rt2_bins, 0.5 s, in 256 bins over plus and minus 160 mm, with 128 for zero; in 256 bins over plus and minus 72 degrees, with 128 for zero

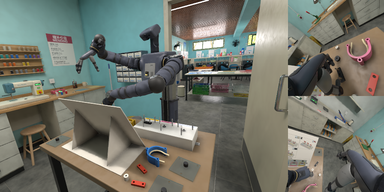R 571 -100 386, 0 0 -100, 99 -17 0, 96, tips 15 -12 123, 21 106 124, 4 106 125, -13 107 122, -28 104 102. L 559 -34 31, 0 0 -100, -64 77 0, 29, tips 16 -16 107, 16 -78 107, 6 -44 74, -10 -40 66, -21 -39 59. Base. Camera 855 818 415, -61 -76 -25, -77 64 -7

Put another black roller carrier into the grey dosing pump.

0 128 128 128 128 128 128 0 128 128 128 128 128 128 128 128 128 128 128 128 128 128 128 128 128 116 128 128 128 177 128 128 128 128 128 128 128 128 128 128 128 128 128 128 128 128 128 128
